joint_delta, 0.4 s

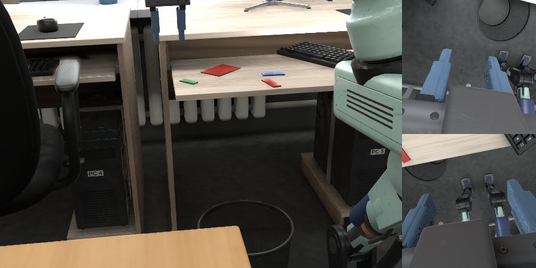R joints -41 45 -26 76 -4 61 23, 430 7 868, 0 0 -100, 0 -100 0, 94. L joints 28 23 -4 93 -13 44 -24, 342 452 808, 6 0 -100, 3 -100 0, 45. Torso joints 276. Camera -742 484 1041, 91 -8 -40, -10 -99 -3

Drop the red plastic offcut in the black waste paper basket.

L346508433668433243722500
